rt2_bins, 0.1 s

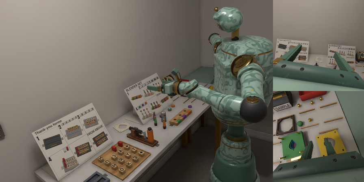R 6 -700 88, 48 -33 -81, -56 -83 0, 38. L 466 193 434, 79 -60 -7, -61 -79 -11, 110. Base. Camera 393 1269 837, 16 -92 -37, -98 -12 -12

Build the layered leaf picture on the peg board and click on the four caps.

0 124 129 121 126 123 135 164 128 128 128 128 128 128 0 128 128 128
